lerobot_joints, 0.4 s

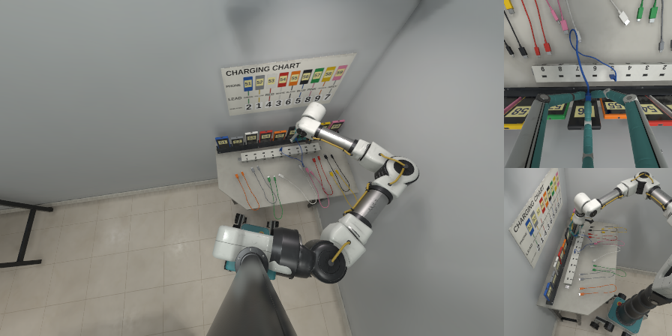R joints 93 40 -101 106 82 -74 -12, 619 -133 148, 16 6 -99, 18 98 9, 12, tips 0 -11 199, 11 6 199, -11 6 199. Torso joints 441. Base. Camera 37 3 1090, 35 8 -93, 20 -98 0
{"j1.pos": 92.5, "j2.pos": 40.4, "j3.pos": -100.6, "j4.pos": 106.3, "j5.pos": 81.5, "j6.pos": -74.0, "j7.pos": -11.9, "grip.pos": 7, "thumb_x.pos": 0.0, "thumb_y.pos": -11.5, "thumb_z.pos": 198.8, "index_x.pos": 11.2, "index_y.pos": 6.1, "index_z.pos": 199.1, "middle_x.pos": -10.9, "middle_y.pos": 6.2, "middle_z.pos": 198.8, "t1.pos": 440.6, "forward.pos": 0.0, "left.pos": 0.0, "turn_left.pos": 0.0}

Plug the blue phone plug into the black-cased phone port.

{"j1.pos": 93.1, "j2.pos": 37.9, "j3.pos": -99.0, "j4.pos": 100.2, "j5.pos": 84.0, "j6.pos": -75.4, "j7.pos": -16.7, "grip.pos": 0, "thumb_x.pos": 0.0, "thumb_y.pos": -5.7, "thumb_z.pos": 197.4, "index_x.pos": 5.8, "index_y.pos": -0.1, "index_z.pos": 196.8, "middle_x.pos": -10.5, "middle_y.pos": 5.5, "middle_z.pos": 198.7, "t1.pos": 444.8, "forward.pos": 0.0, "left.pos": 0.1, "turn_left.pos": 0.0}
